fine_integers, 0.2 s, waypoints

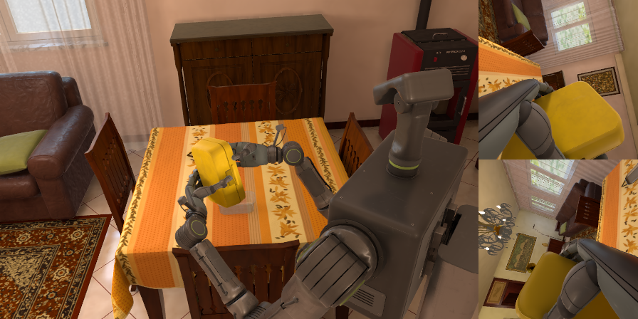R 655 -73 480, 29 94 20, 93 -23 -28, 114, tips 18 -22 143, 25 129 146, 5 130 146, -15 131 143, -33 127 119. L 649 -24 432, -8 -95 29, -95 16 28, 114, tips 17 26 139, 25 -138 140, 5 -136 143, -15 -137 138, -34 -139 110. Camera -134 777 1214, 54 -64 -55, -79 -61 -5
65464,-7304,47968,-13258,-7076,-13083,11420,1847,-2164,14278,2491,12874,14596,498,13049,14635,-1499,13070,14260,-3343,12749,11902,64934,-2358,43182,10424,-8434,10213,11420,1697,2647,13892,2492,-13778,14043,470,-13621,14288,-1486,-13659,13847,-3358,-13934,10986

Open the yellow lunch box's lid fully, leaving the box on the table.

65419,-7157,48006,-13166,-7034,-13065,11420,1284,287,14701,2482,10926,15075,596,11799,14805,-1404,11764,14611,-3506,12485,12115,65180,-1997,43180,10446,-8321,10262,11420,1486,2817,13742,2492,-13758,13891,470,-13677,14209,-1486,-13699,13776,-3365,-14021,10900
